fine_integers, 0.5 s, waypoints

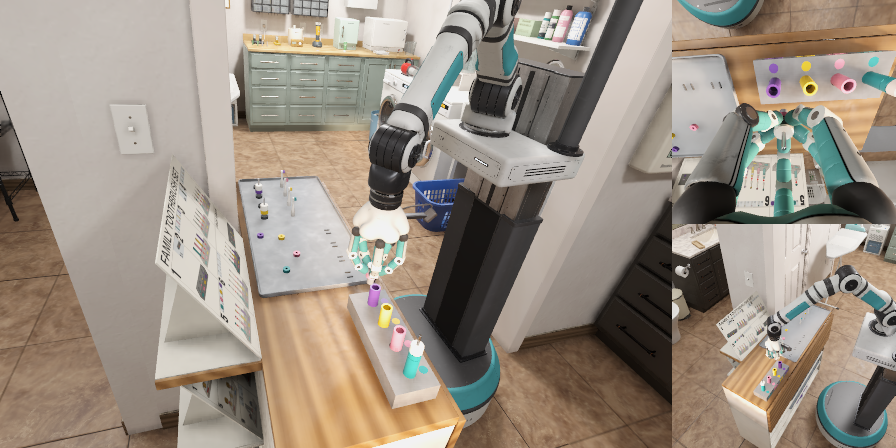R 572 335 161, 0 0 -100, 89 46 0, 17, tips 0 -16 145, 15 -5 146, 10 13 146, -10 14 146, -16 -5 145. Base. Camera 902 851 632, -35 -77 -53, -93 37 9
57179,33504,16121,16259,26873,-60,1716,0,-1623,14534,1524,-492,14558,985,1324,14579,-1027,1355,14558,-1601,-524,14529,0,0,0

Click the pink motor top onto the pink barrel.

55800,43883,14986,16269,26906,21,217,0,642,13052,-1576,508,12058,-1067,-1375,12080,1117,-1199,12060,1429,456,12190,-22,-18,0
